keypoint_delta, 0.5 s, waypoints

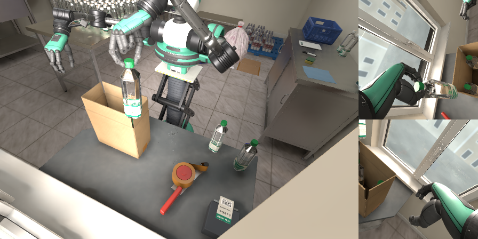R -480 430 711, 6 99 -16, -17 -15 -97, 54, tips 15 12 125, 23 81 125, 7 81 126, -10 40 66, -21 39 59. L -131 255 478, 2 96 -29, 91 10 39, 20, tips 15 -28 124, 23 -62 125, 6 -65 125, -10 -43 56, -22 -42 51. Base. Camera 792, 6 72 70, 100 -8 0

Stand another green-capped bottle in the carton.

R500500501501501504500499495t500500500i500500500m500501500r500500499l501500500 L421485587466499488488501516t501469487i498515494m500517492r499500500l501501501 B500500500
